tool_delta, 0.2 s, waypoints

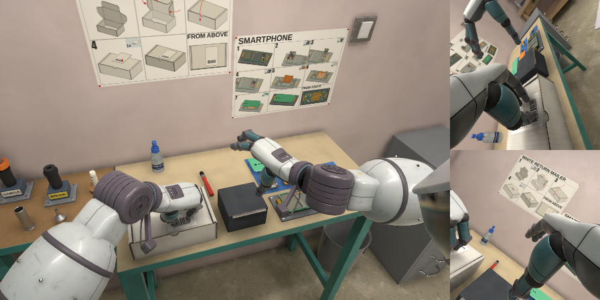R 73 521 596, -34 79 51, -43 -62 66, 119, tips 21 -13 152, 30 128 154, 5 130 154. L -104 615 514, -13 92 36, -83 10 -55, 24, tips 22 -35 154, 30 -79 155, 6 -80 154. Base. Camera 712, 1 61 79, 100 -2 0

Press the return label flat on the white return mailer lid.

R500500501t500499500i500502500m500500500 L479494512501500500499t500500500i500500500m500500500 B500500500
